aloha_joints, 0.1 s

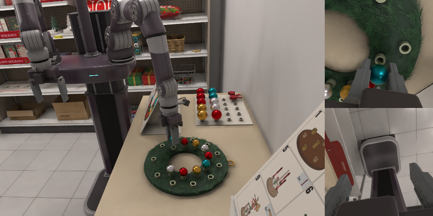R joints -29 9 28 109 0 35 29, 350 -28 261, 0 0 -100, 0 -100 0, 94. L joints 39 42 35 89 0 11 -95, 359 430 65, 5 4 -100, -82 -56 -6, 28. Torso joints 820. Base. Camera 1136 501 616, -88 -12 -46, -9 99 -8
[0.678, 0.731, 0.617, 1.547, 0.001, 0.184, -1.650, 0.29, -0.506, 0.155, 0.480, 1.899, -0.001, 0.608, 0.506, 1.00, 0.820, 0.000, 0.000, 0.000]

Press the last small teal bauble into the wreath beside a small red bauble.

[0.677, 0.760, 0.623, 1.528, 0.001, 0.164, -1.650, 0.00, -0.506, 0.154, 0.481, 1.900, -0.001, 0.608, 0.506, 1.00, 0.820, 0.000, 0.000, 0.000]
